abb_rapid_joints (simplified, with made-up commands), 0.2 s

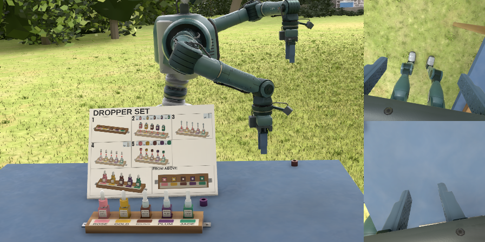R joints 37 89 -65 120 -105 67 29, 310 -404 107, 0 0 -100, 8 -100 0, 42. L joints 108 23 -95 91 -73 92 -112, 460 62 350, 0 0 -100, 0 -100 0, 110. Torso joints 477. Base. Camera 187 -1943 612, -9 96 -25, 100 8 -4
T_ROB_R: MoveAbsJ [37.4,89.2,-65.0,119.8,-105.4,66.6,28.9], v10, fine, tool0;
T_ROB_R: g_MoveTo 41.7;
T_ROB_L: MoveAbsJ [108.0,23.0,-94.5,91.1,-73.5,92.3,-112.2], v10, fine, tool0;
T_ROB_L: g_MoveTo 110.0;
Set_torso [476.9];
Set_base [0.0,0.0,0.0];

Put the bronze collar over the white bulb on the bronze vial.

T_ROB_R: MoveAbsJ [41.0,78.9,-64.6,116.1,-108.7,73.4,14.2], v300, fine, tool0;
Set_base [-0.1,0.0,0.0];
